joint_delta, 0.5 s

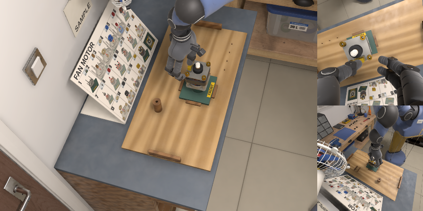R joints -9 126 -6 100 -67 31 80, 581 -740 185, -1 -1 -100, 88 47 -1, 40, tips 0 -32 176, 15 30 178, -15 31 178. Torso joints 573. Base. Camera 862 11 1330, -11 -49 -87, -92 37 -10

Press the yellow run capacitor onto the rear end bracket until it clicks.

R518513501492485524489522t500488501i500510500m500509500 B500500500
